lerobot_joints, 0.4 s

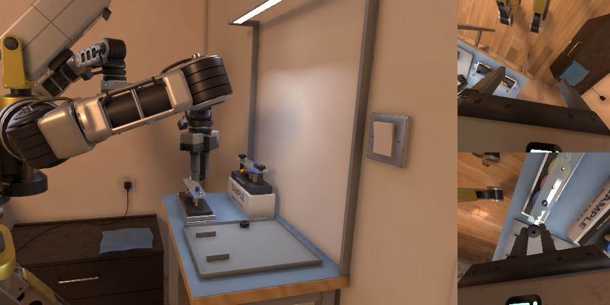R joints 114 32 -109 100 -71 82 -45, 436 -118 934, 0 -1 -100, 95 32 -1, 24. L joints 129 44 -90 121 -52 98 -100, 292 137 1063, 0 0 -100, 0 100 0, 110. Torso joints 322. Base. Camera -40 -886 1168, 59 79 -18, 80 -59 3
{"right_j1.pos": 114.4, "right_j2.pos": 32.0, "right_j3.pos": -108.9, "right_j4.pos": 100.2, "right_j5.pos": -70.6, "right_j6.pos": 82.0, "right_j7.pos": -45.4, "right_grip.pos": 22, "left_j1.pos": 129.3, "left_j2.pos": 43.7, "left_j3.pos": -90.3, "left_j4.pos": 121.1, "left_j5.pos": -51.5, "left_j6.pos": 97.8, "left_j7.pos": -99.9, "left_grip.pos": 100, "t1.pos": 322.1, "forward.pos": 0.0, "left.pos": 0.0, "turn_left.pos": 0.0}

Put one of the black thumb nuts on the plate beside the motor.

{"right_j1.pos": 108.1, "right_j2.pos": 14.3, "right_j3.pos": -102.9, "right_j4.pos": 81.4, "right_j5.pos": -71.4, "right_j6.pos": 84.7, "right_j7.pos": -87.5, "right_grip.pos": 0, "left_j1.pos": 129.4, "left_j2.pos": 43.8, "left_j3.pos": -90.2, "left_j4.pos": 121.1, "left_j5.pos": -51.5, "left_j6.pos": 97.8, "left_j7.pos": -99.9, "left_grip.pos": 100, "t1.pos": 321.7, "forward.pos": -0.1, "left.pos": 0.0, "turn_left.pos": 0.0}
